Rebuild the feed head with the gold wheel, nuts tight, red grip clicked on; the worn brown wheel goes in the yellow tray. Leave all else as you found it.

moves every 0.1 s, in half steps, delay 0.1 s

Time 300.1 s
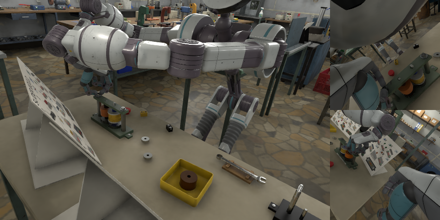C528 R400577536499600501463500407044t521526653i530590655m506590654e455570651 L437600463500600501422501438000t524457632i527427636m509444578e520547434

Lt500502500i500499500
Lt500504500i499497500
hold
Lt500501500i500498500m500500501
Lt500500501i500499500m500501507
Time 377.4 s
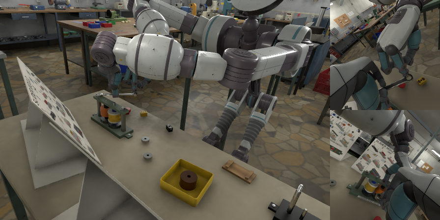C528 R472597471472594480426465443000t530553600i529551650m508555593e464515598 L455601464504600499523498403000t524456632i527429634m508445586e564553432

Ri499499499
hold
R506498490
R505498485500504500500 L501504494500504500500
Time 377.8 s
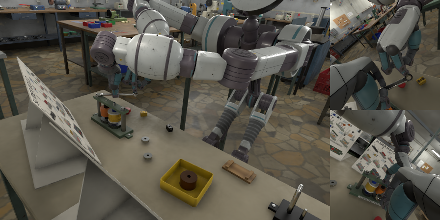C528 R472597471471594480426465443000t530554600i528550649m508555593e464515597 L455601464504600499522498402000t524455633i527429635m508445586e564553432

R506498480500506500500 L502504491500510500500
R506498480500506500500
hold
hold
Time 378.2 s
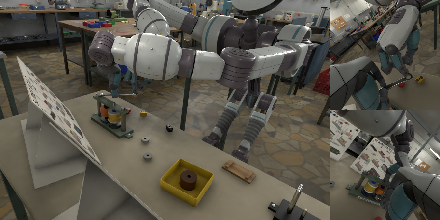C528 R472597470471594481424465446000t530554600i528549649m508555593e464513594 L455600464504600498517498402000t525455633i527429635m508445586e562553434

R505498493500498500500 L500504498500496500500
R503498503500496500500i499501501 L500504500500492500500
R501498522500496500500 L500504502502490500500
R499500541i499500500 L500504502502490500500
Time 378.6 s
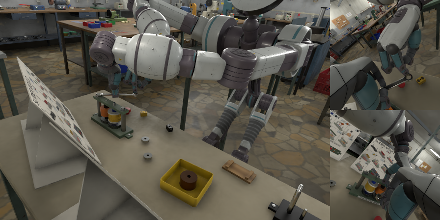C528 R473597472471594480425465444000t530554600i527552651m508555593e464515599 L455601464504600499522498402000t524455633i527428635m508445586e563554433

R500500543500512500500i499499499 L500502500500490500500
R504502536502528498500i499504502 L500500500498492500500
R509502523502534498500i499506503e496488456 L502500498500496500500
R510502518502536500500i499505502e496486446 Lt500497498i501504498
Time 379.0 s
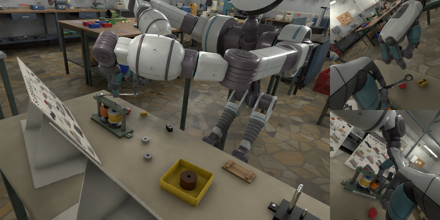C528 R473597480470594483418466454000t530554600i527556652m508555593e465515601 L455601465504600498527497404000t525455633i527429635m508445586e565554431

R508502517504532499500i500502501
R507502515504528499500
R507502511502520500500
R503502505502514500500 L500500500
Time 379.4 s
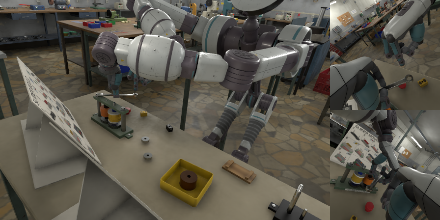C528 R475597484468594491410467473000t530555600i526560654m508555593e464512591 L455601465504600499527498404000t524455633i527429635m508445586e565554431

R500500502
hold
hold
L498500502500498500500
L498500502500496500500
